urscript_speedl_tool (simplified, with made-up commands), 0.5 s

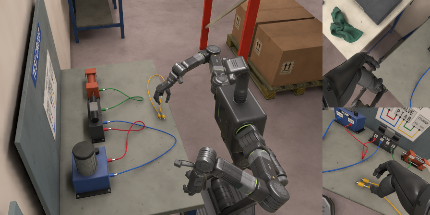R 24 1305 1492, 1 98 -21, -98 -3 -21, 31, tips 15 24 124, 24 70 126, 6 70 125, -10 40 66, -21 39 59. L 123 1151 804, -18 72 67, 4 -67 74, 32, tips 15 -23 124, 24 -70 126, 6 -70 125, -10 -41 66, -21 -39 59. Base. Camera 2264, 1 67 74, 100 -1 0

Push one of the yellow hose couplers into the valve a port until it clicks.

right: speedl(in_tool([0.001, -0.009, 0.058, 0.01, 0.00, -0.05]), a=5)
right: rq_move(173)
right: set_thumb([0.000, 0.000, 0.000])
right: set_index([0.000, 0.000, 0.000])
right: set_middle([0.000, 0.000, 0.000])
right: set_ring([0.000, 0.000, 0.000])
right: set_little([0.000, 0.000, 0.000])
left: speedl(in_tool([0.001, 0.001, 0.001, 0.00, 0.00, 0.00]), a=5)
left: rq_move(170)
left: set_thumb([0.000, 0.000, 0.000])
left: set_index([0.000, 0.000, 0.000])
left: set_middle([0.000, 0.000, 0.000])
left: set_ring([0.000, 0.000, 0.000])
left: set_little([0.000, 0.000, 0.000])
set_base([0.000, 0.000, 0.000])
